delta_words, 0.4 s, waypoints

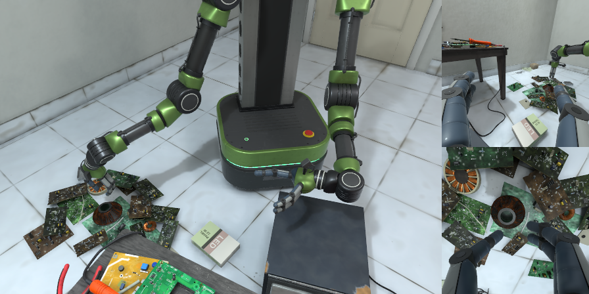R -500 893 776, 0 100 0, 97 0 -26, 39, tips 0 -29 145, 12 27 146, -12 27 146. L 120 682 580, -96 4 -27, -27 7 96, 126, tips 0 75 145, 12 -74 147, -12 -74 147. Camera 1063, -2 66 75, 100 3 0

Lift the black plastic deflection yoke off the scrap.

R down 61 open 1t500500500i500501500m500501500 L down 61
